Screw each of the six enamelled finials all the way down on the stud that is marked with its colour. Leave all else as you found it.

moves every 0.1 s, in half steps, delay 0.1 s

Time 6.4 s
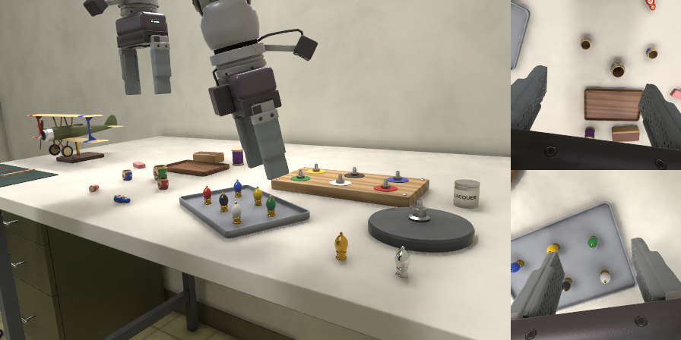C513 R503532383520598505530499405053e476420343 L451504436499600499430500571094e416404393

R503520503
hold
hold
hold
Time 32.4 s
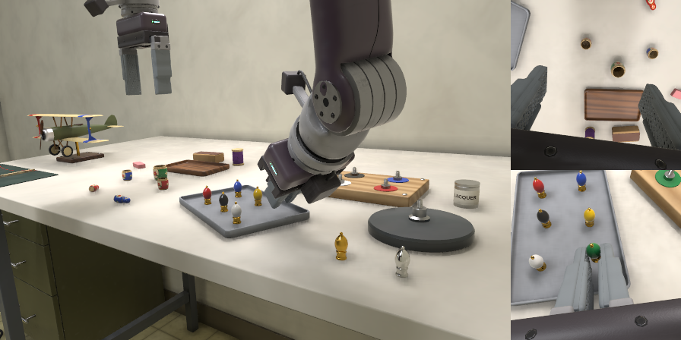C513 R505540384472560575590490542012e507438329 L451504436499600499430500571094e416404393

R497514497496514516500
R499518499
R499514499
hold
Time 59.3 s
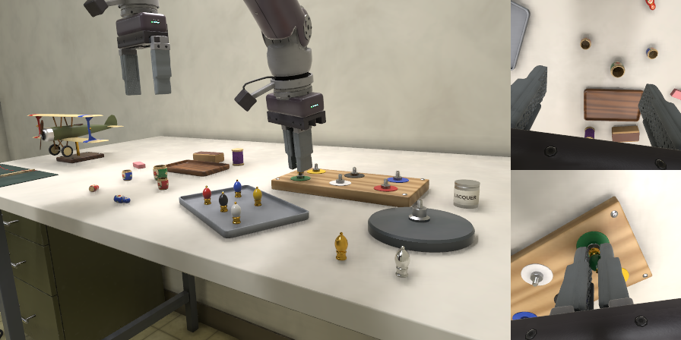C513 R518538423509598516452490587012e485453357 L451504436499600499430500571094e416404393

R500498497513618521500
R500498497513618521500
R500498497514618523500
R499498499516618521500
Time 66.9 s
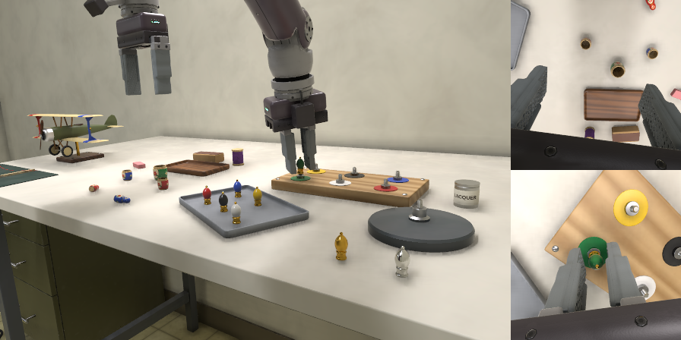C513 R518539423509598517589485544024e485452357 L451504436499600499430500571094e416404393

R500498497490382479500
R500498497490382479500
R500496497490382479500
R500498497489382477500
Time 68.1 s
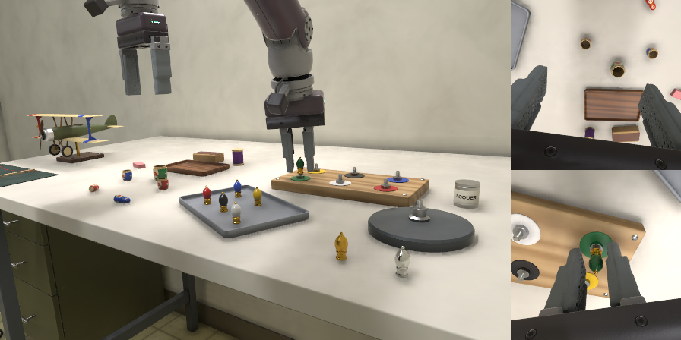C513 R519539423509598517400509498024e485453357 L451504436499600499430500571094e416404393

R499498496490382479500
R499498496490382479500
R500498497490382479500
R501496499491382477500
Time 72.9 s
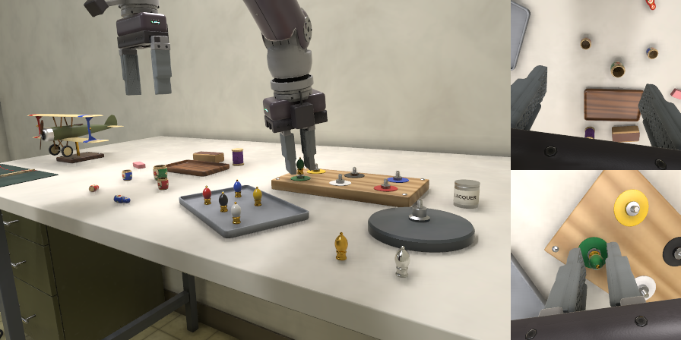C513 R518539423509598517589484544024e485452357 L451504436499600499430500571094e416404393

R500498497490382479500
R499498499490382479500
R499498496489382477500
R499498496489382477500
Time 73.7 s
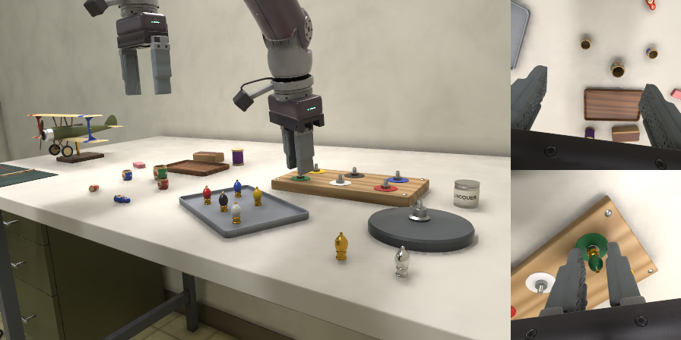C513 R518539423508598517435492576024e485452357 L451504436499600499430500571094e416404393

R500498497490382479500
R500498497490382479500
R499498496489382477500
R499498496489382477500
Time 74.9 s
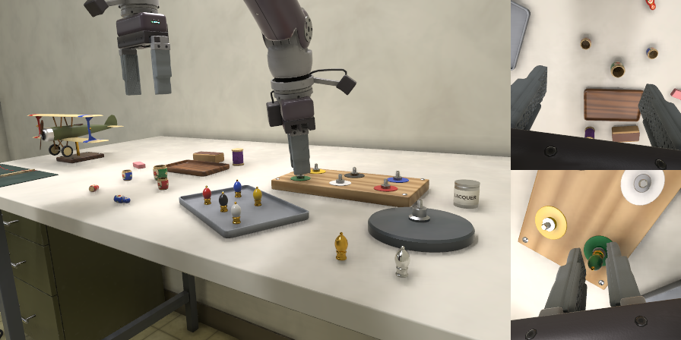C513 R518539423509598517515516402024e485452357 L451504436499600499430500571094e416404393

R500498497490390479500
R499498499496432487500
R499498499499476496500
hold
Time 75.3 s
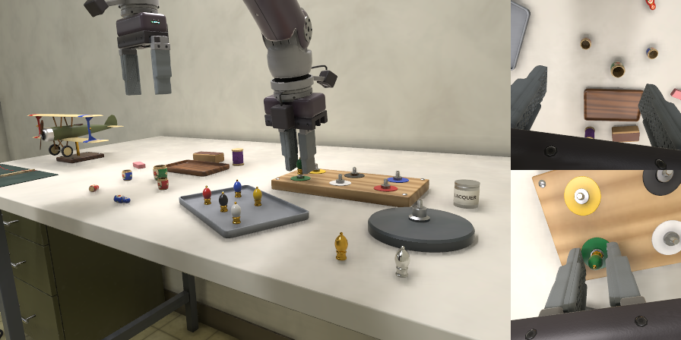C513 R518539423509598517579504438024e485453357 L451504436499600499430500571094e416404393

hold
R500496497501506501476
R500496497503518503500
R500498497507556510500
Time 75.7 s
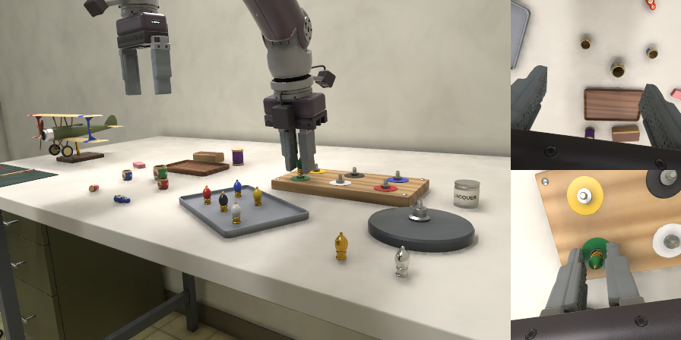C513 R518539423509598517578504438013e485453357 L451504436499600499430500571094e416404393

R500498497509596517500
R500498497510614521500
R500498497511618523500
R500498497514618523500
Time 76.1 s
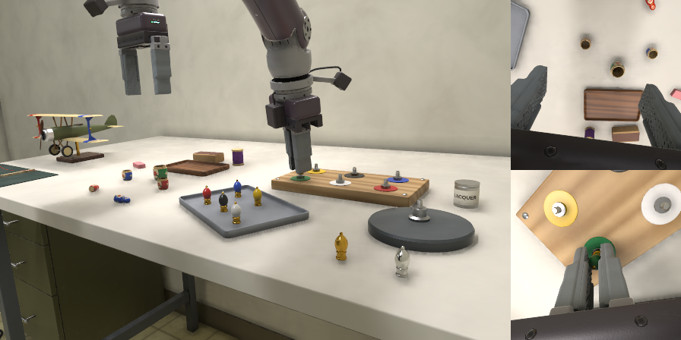C513 R519539423509598516528513405012e485453357 L451504436499600499430500571094e416404393

R500498497514618523500
R500498497513618521500
R499498499513618521500
R499498499513618521500
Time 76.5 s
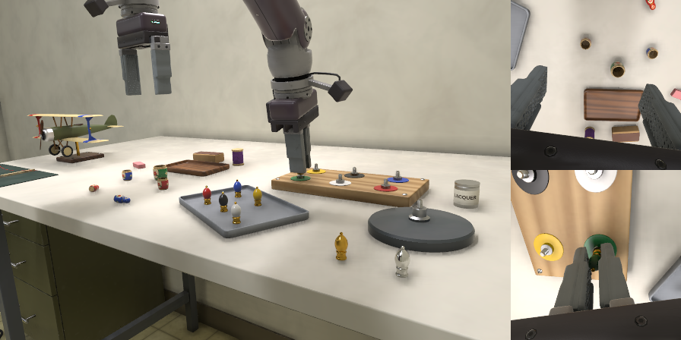C513 R519539423509598516442518420013e485453357 L451504436499600499430500571094e416404393

R499498499513618521500
R500498497513618521500
R500498497511616520500
R500498497510616521500
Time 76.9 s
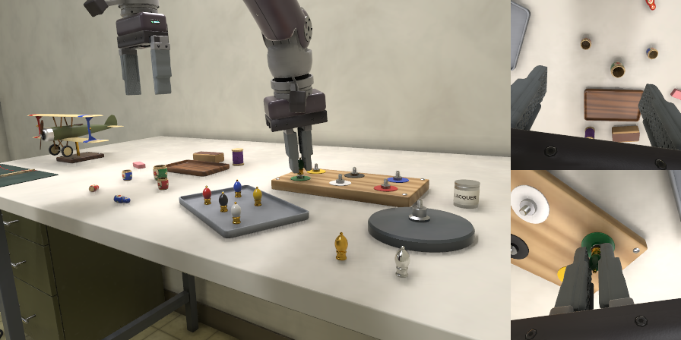C513 R519539423509598517401508507012e485453357 L451504436499600499430500571094e416404393

R500498497511618523500
R500498497513618524500
R500498497511618523500
R500498497511618523500
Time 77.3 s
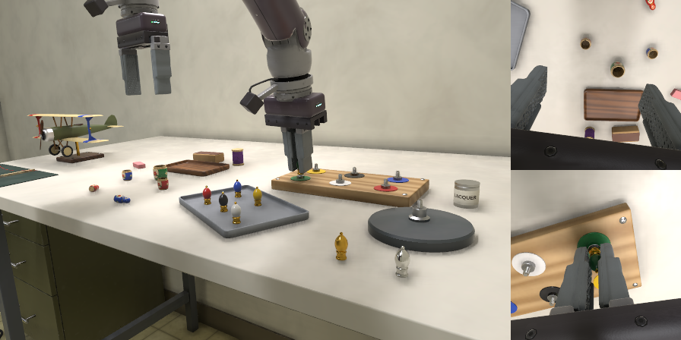C513 R518539423509598517434493575012e485453357 L451504436499600499430500571094e416404393

R500498497513618521500
R500498497513618521500
R500500497513618521500
R500500497514618523500
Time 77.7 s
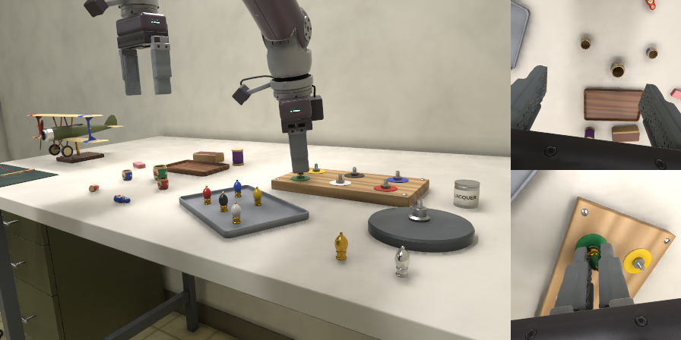C513 R518539423509598516517483597013e485453357 L451504436499600499430500571094e416404393

R500500497514618523500
R500500497513618521500
R500500497511618520500
R500500497511618520500
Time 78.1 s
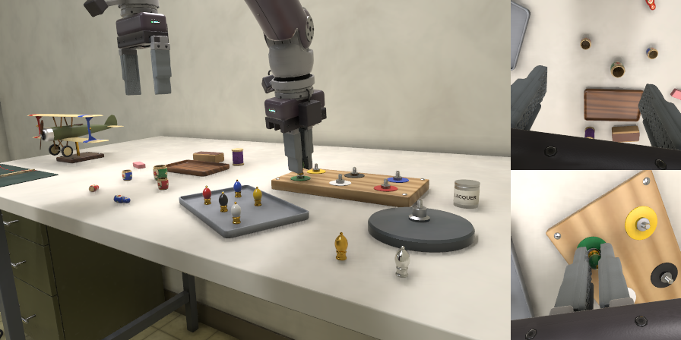C513 R519539423508598517592486536012e486453357 L451504436499600499430500571094e416404393

R500500497510610518500
R500500497506564511500
R500500497500508503512
R500500497496450493500
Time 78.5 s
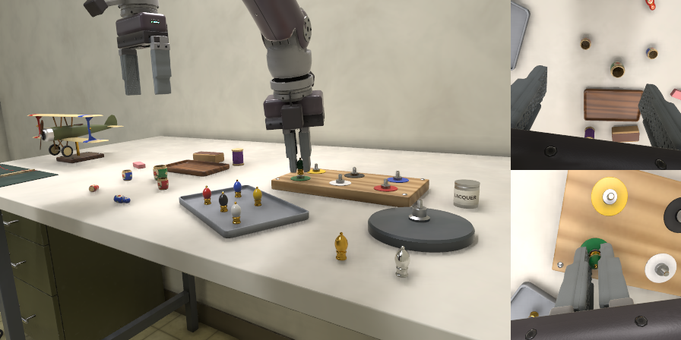C513 R519539423509598517597495476015e485453357 L451504436499600499430500571094e416404393

R499498499493404484500
R497496497490384479500
R497496497490382479500
R499496499490382479500
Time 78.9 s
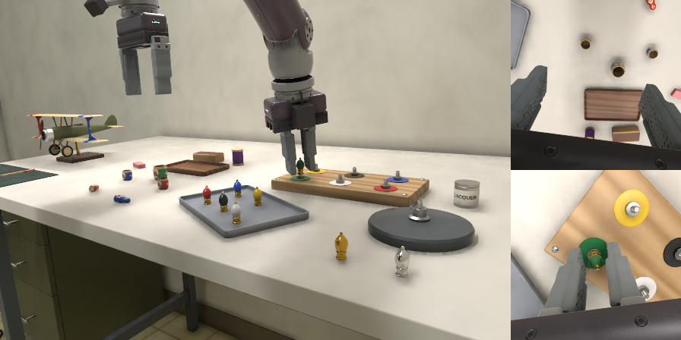C513 R518539423508598517589485544024e485453357 L451504436499600499430500571094e416404393

R500498497490382479500
R500498497490382479500
R500498497490382479500e503498503 Le501504501
R500498497490382479500
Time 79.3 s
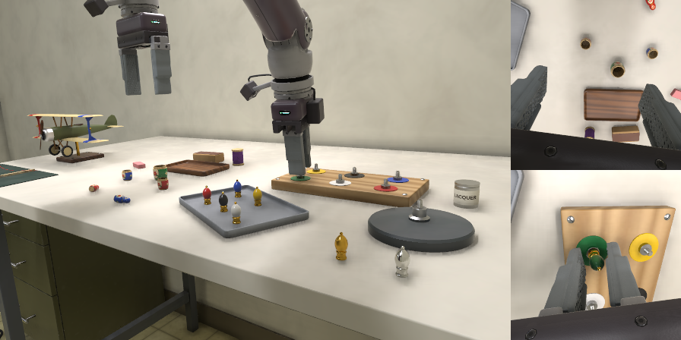C513 R518539423508598517530481594024e485453357 L451504436499600499430500571094e416404393

R499498496490382479500
R499498496489382477500
R500498497489382477500
R500498497490382479500
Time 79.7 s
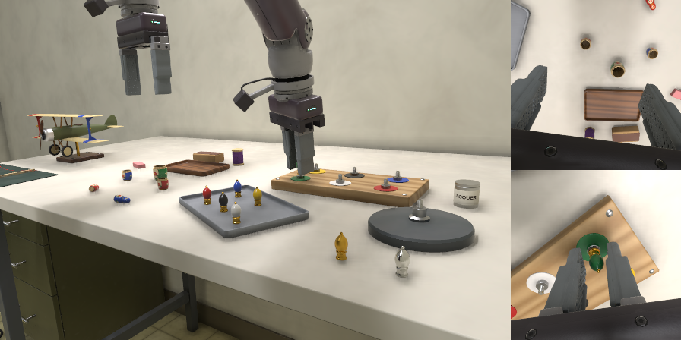C513 R518539423508598517444491582024e486452357 L451504436499600499430500571094e416405392

R500498497490384479500
R500498497490382479500
R497498497490382479500
R499498499490382479500
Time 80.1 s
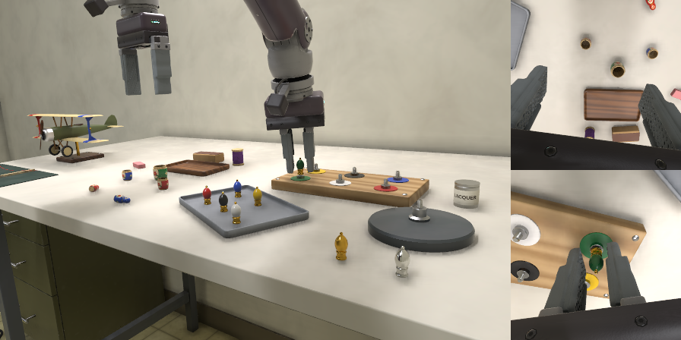C513 R519539423508598517401507509024e486452357 L451504436499600499430500571094e416405392

R500498497490382476500
R500498497490382476500
R497496497490382479500
R499496499490384479500
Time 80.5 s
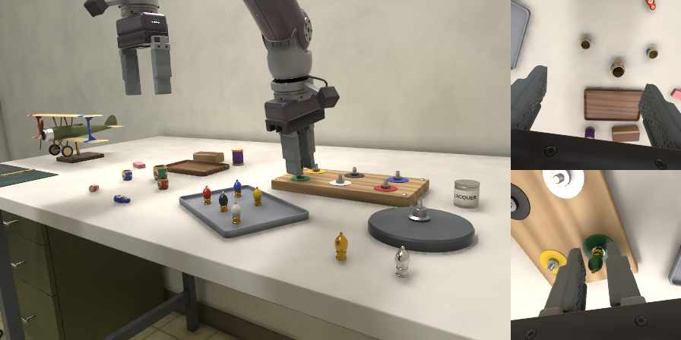C513 R518539423509598517441519421024e485452357 L451504436499600499430500571094e416405392

R500498497490384479500
R500498497490382479500
R500496497490382479500
R500498497491382477500
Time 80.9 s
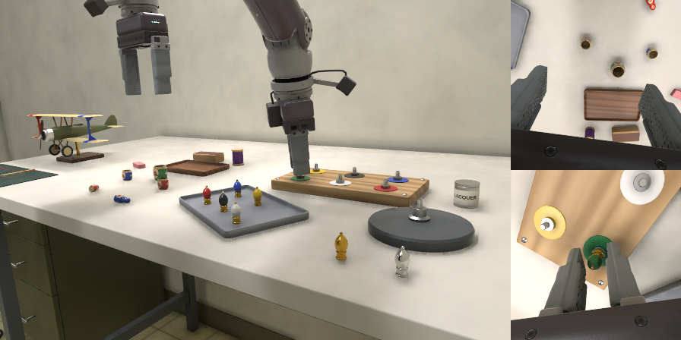C513 R518539423508598517515516402024e486452357 L451504436499600499430500571094e416405392

R500498497491390477500
R500498497494432486500
R499498499499476496500
R500498497500496500500
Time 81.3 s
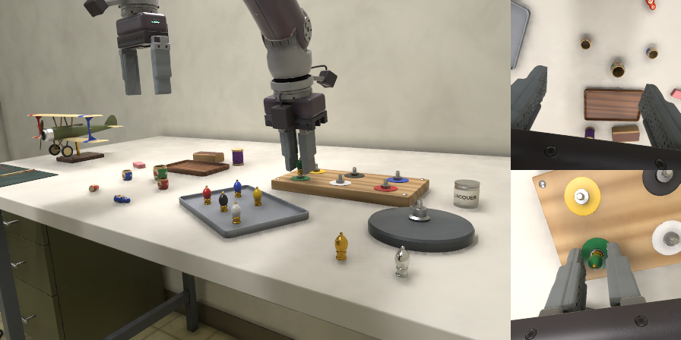C513 R519539423509598517578504437024e485452357 L451504436499600499430500571094e416405392

hold
hold
R497498497501506501476
R497498497501518504500
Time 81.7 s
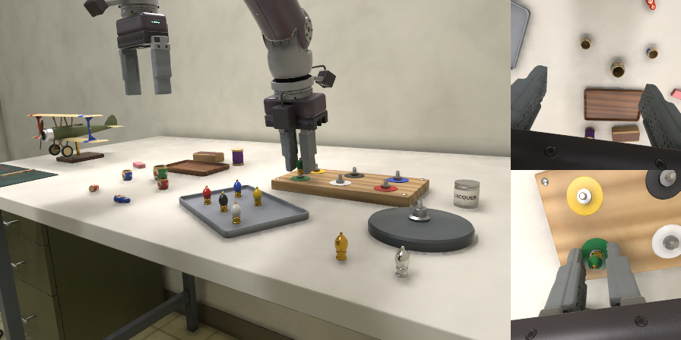C513 R519539423509598517579504438024e485452357 L451504436499600499430500571094e416405392

R500498497504556510500
R500498497509596517500
R500498497510614521500
R500498497511616523500
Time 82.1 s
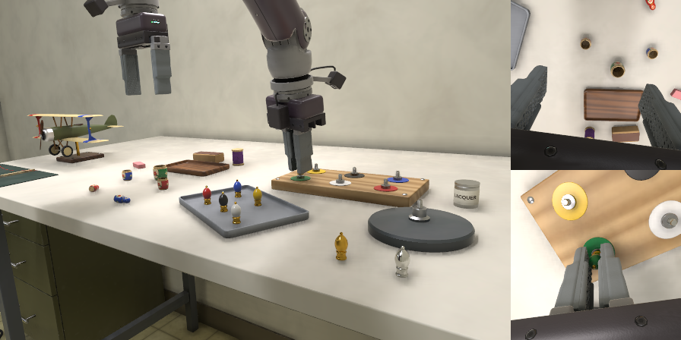C513 R518539423509598517548510413012e485452357 L451504436499600499430500571094e415405392

R500498497513618521500
R500498497513618521500
R500498497514618523500
R499498499514618523500
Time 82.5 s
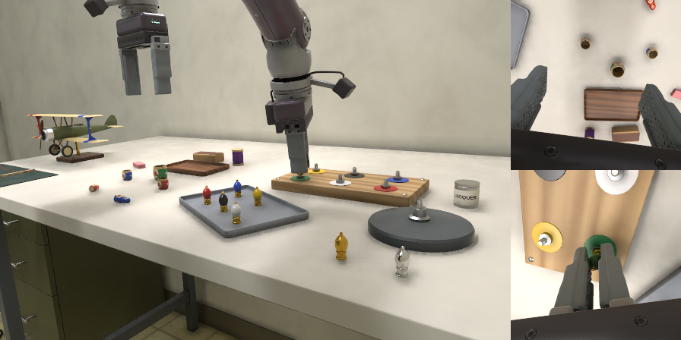C513 R519539423509598516462518409013e485453357 L451504436499600499430500571094e415405392

R499498499513618521500
R500498497511618520500
R500500497511618520500
R500500497513618521500
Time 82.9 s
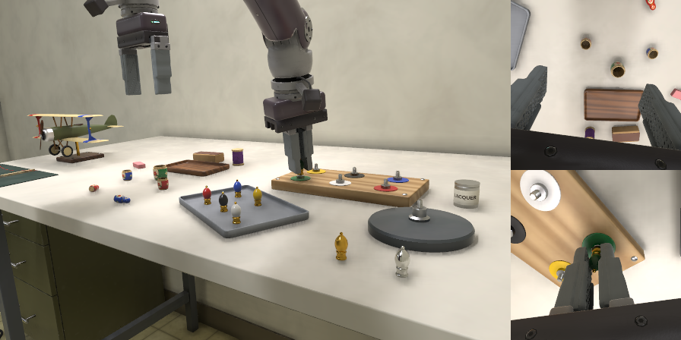C513 R519539423509598516404513474012e485453357 L451504436499600499430500571094e415405392

R500500497511618523500
R499500496510618524500
R500498497511618523500
R500498497511618523500
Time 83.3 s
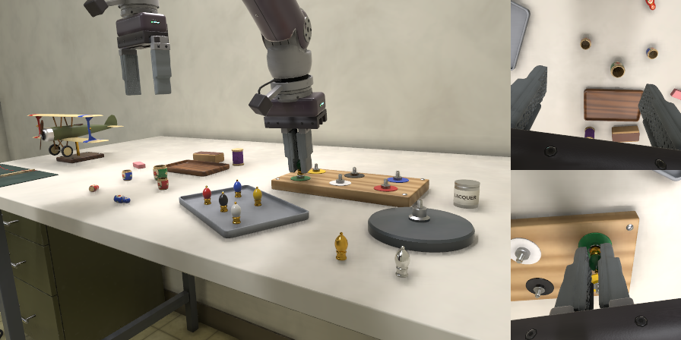C513 R518539423509598516419498558012e485453357 L451504436499600499430500571094e416405393

R500498497511618523500
R500498497513618521500
R500498497513618521500
R500498497514618523500
